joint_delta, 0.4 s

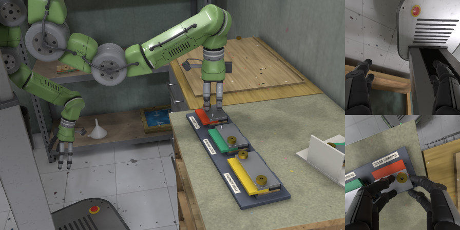R joints 25 -13 60 68 117 152 41, 445 -366 923, 1 0 -100, 63 77 1, 31, tips 18 -23 147, 18 23 147, -18 21 146, -18 -21 146. L joints -6 -20 -11 78 158 85 -110, 59 189 552, -42 0 -91, 0 -100 0, 126, tips 18 74 147, 18 -74 147, -18 -74 147, -18 74 147. Torso joints 749. Base. Camera -165 -1153 1465, 44 74 -50, 85 -53 -5

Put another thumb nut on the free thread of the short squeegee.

R501489545478473532472499t500501500i500501500m500502501r500498501 B500500500
